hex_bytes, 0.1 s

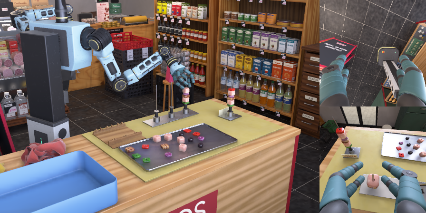R 148 568 1911, 54 65 -54, -71 0 -71, 40, tips 19 -28 131, 19 28 131, -19 27 131, -19 -27 131. L -593 448 2452, 0 100 0, 84 0 -55, 112, tips 19 66 131, 19 -66 131, -19 -66 131, -19 66 131. Base. Camera 751, 0 34 94, 100 0 0

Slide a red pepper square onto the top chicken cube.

8B282F79D7EC800812A5F800800800800800800800800800800800800800800800800800800000800800800800800800800800800800800800800800800
